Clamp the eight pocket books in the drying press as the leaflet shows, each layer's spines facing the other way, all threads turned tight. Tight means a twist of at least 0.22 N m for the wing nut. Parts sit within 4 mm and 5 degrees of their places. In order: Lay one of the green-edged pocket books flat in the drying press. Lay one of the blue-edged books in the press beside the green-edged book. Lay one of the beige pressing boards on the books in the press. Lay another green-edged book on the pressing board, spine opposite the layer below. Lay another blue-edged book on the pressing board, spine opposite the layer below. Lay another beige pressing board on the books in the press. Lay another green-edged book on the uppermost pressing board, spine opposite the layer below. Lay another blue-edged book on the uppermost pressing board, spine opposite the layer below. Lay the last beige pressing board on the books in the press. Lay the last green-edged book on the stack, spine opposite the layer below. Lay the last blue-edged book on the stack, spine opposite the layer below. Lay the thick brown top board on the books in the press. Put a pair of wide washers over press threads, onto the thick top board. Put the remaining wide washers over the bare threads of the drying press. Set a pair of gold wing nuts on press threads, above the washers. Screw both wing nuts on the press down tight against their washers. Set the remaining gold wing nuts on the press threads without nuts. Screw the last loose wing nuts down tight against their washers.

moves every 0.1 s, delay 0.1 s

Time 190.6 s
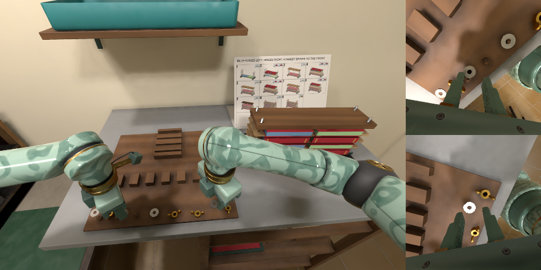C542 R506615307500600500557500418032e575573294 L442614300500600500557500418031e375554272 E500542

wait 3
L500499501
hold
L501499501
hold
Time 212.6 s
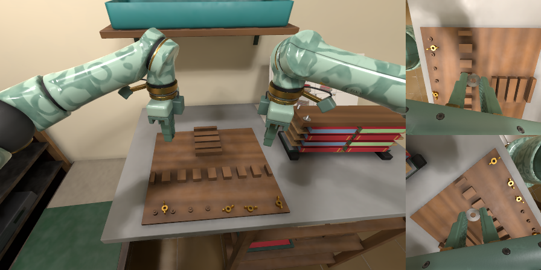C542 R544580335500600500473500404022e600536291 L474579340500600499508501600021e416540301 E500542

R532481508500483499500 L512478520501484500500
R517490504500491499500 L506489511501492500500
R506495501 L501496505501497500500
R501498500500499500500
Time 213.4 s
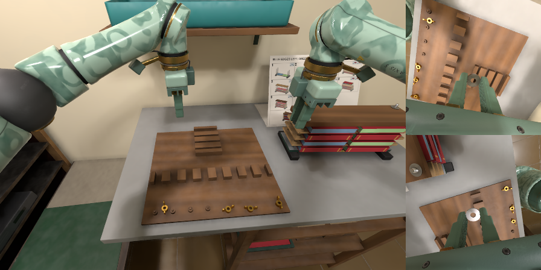C542 R559571339500600500501500400022e605534287 L480569349500600500482500598021e427533302 E500542

B504484500
B506474500
B507465500
B509458500
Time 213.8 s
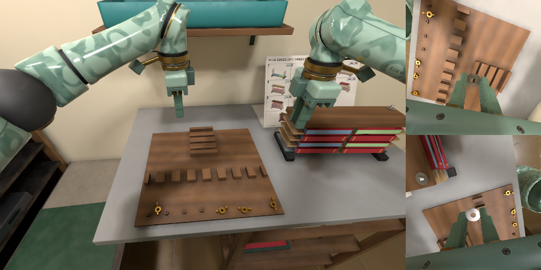C542 R559571339500600500500500400022e606534287 L480569349501600500482500598021e428533302 E500542

B511452500
B512446500
B513440500
B514435500
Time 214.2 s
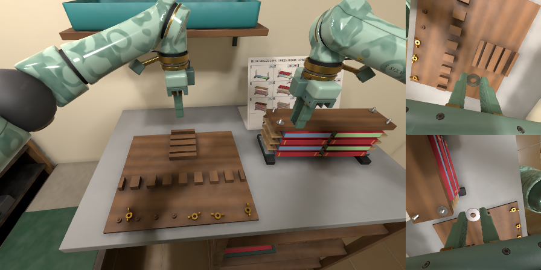C542 R559571339500600500500500400022e605534287 L480569349500600500482500598021e428533302 E500542

B514434499
B515433499
B515432500
B514434500
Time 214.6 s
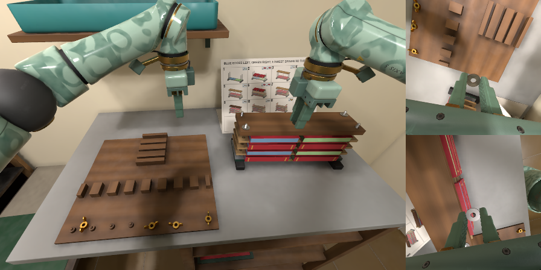C542 R559571339500600500500500400022e605534287 L480569349500600500482500598021e427533303 E500542

B514436500
B513441499
B512445499
B511452500
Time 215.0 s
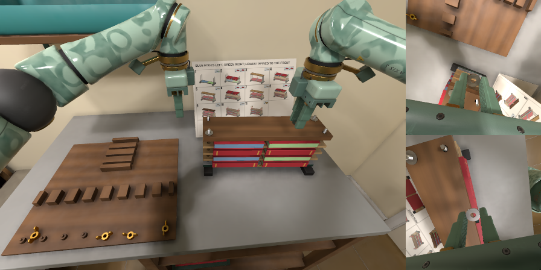C542 R559571339500600500500500400022e605534287 L480569349500600500482500598021e427533302 E500542

B509458500
B507466500
B506474500
B504483500
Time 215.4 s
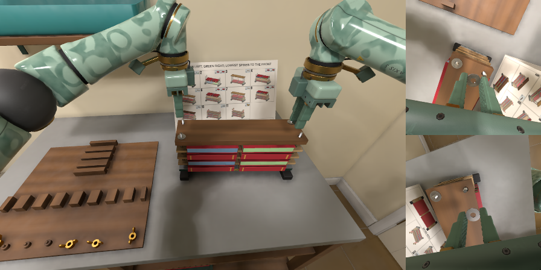C542 R559571339500600500500500400022e604534287 L480569349500600500482500598021e427533302 E500542

B502491500
hold
hold
hold
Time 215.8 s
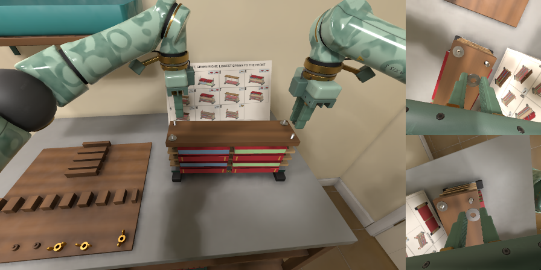C542 R559571339500600500500500400022e605534287 L480569349500600500482500598021e427533302 E500542

hold
R501502500 L499502501
R501505500 L497505503
R502509500 L494510506
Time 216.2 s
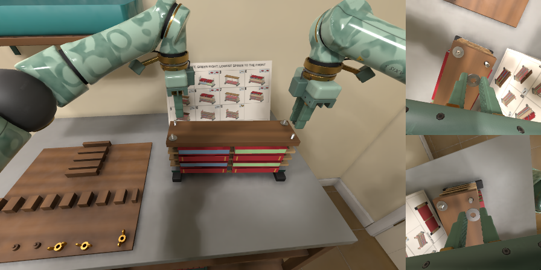C542 R559571339500600500500500400022e605535287 L479570350500600500482500598021e427533302 E500542

R503513501 L492514508
R504516501 L491516509
R504515501 L492516509
R503511500 L494511507
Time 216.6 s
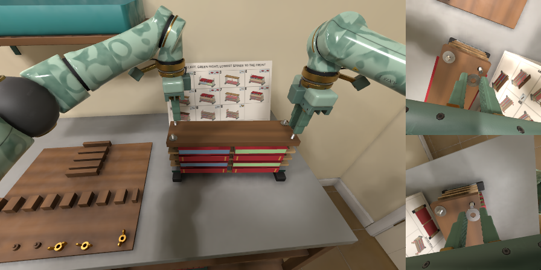C542 R560577339500600500500500400022e606539286 L476576354500600500482500598021e427537303 E500542

R502506500 L496507504
hold
R500500499 L499501500
hold
